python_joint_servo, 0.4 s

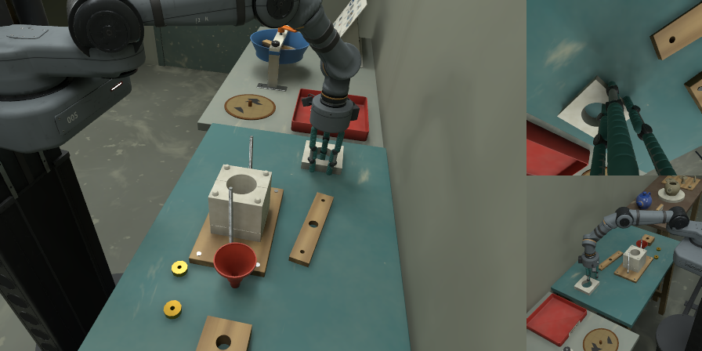R joints -19 -21 79 58 -13 50 23, 572 358 17, 0 1 -100, 7 -100 -1, 38. Torso joints 860. Base. Camera 612 -463 628, -19 75 -63, 96 28 5
arm.servo_j([-0.332, -0.367, 1.376, 1.012, -0.222, 0.869, 0.393])
arm.gripper.move(0.038)
torso.move(0.860)
base.move(0.000, 0.000, 0.000)

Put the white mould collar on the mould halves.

arm.servo_j([-0.321, -0.381, 1.327, 1.054, -0.224, 0.876, 0.394])
arm.gripper.move(0.028)
